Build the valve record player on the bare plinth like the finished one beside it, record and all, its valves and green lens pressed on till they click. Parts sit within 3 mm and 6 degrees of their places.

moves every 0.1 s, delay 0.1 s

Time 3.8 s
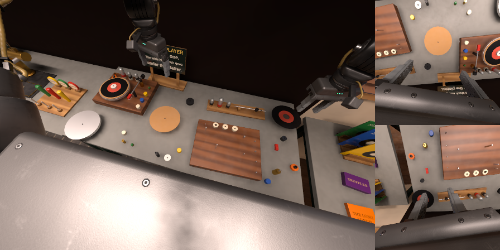C561 R608608323500600500400500509045e633513274 L463596367500600500422500562110e415505338

R505563459500489500500e526548483 L448534466499529500500e443526490
R505561460500489500500e523549482 L448533467500528500500e443530487
R504562459500489501500e522555479 L447533466500528500500e445532483
R505562458500489500500e519553477 L447533465500529500500
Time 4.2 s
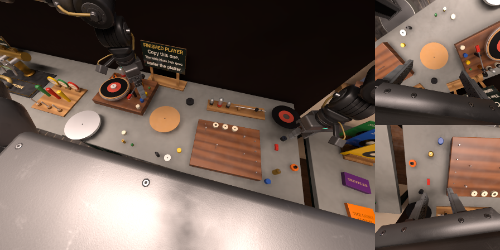C561 R609632307500600500400500494045e643531268 L443609354500600500451500587110e393514334

R505562459500490500500e514547479 L448533466500529500500
R505562460500490500500e511546477 L449533466499528501500
R505558463500490500500e508542478 L453530469499526501500
R505551468501491500500e506535480 L459526473500523500500e461534468
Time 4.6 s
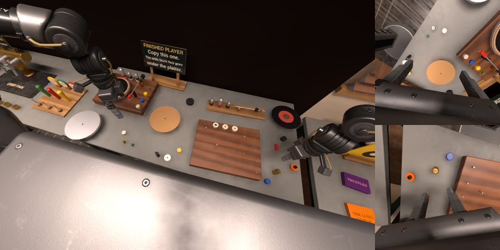C561 R611656292500600500402500480045e649551260 L423622341500600500487500599110e373526324

R503540479501494500500 L469519480500517500500e470530473
R501528490 L479513487500511500500
R500515497 L490507494500506501500
R501506500
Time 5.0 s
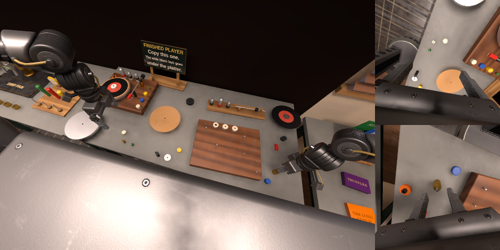C560 R612670285500600501404500473045e650561255 L412629335500600500508500600110e361537314

L500500500
L500499500
hold
hold
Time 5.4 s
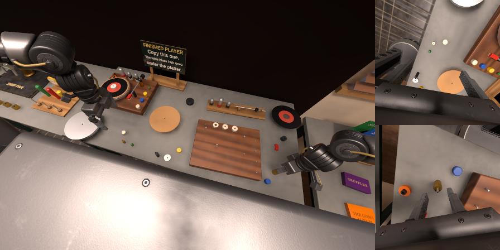C561 R612671285500600501404500474045e650562255 L411629334499600500509500600110e360537313

hold
R499499500
hold
hold
